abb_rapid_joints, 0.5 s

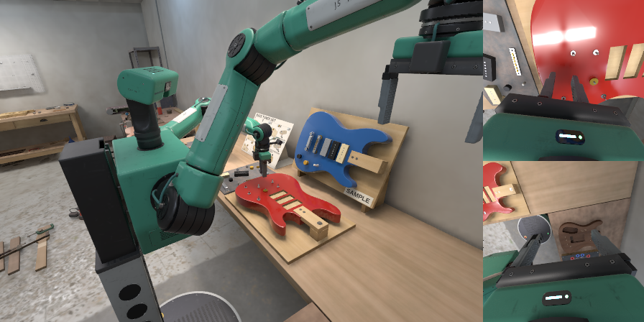R joints 146 -7 93 78 -145 -104 -77, 387 -568 543, 0 0 -100, 0 -100 0, 110. L joints 107 33 -108 107 -79 77 -126, 545 114 122, 0 0 -100, -29 -96 0, 33. Torso joints 625. Base. Camera -19 -737 655, 42 81 -41, 87 -49 -6
T_ROB_R: MoveAbsJ [146.4,-6.6,92.8,78.1,-144.9,-103.7,-77.2], vmax, fine, tool0;
T_ROB_R: g_MoveTo 110.0;
T_ROB_L: MoveAbsJ [106.7,32.7,-108.4,107.2,-79.4,77.2,-125.9], vmax, fine, tool0;
T_ROB_L: g_MoveTo 32.5;
Set_torso [624.5];
Set_base [0.0,0.0,0.0];

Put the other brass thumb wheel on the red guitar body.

T_ROB_R: MoveAbsJ [146.4,-6.6,92.8,78.3,-144.9,-103.6,-77.3], vmax, fine, tool0;
T_ROB_L: MoveAbsJ [108.4,41.7,-113.4,99.0,-77.9,77.2,-88.8], vmax, fine, tool0;
Set_torso [625.8];
Set_base [-0.1,0.0,0.0];
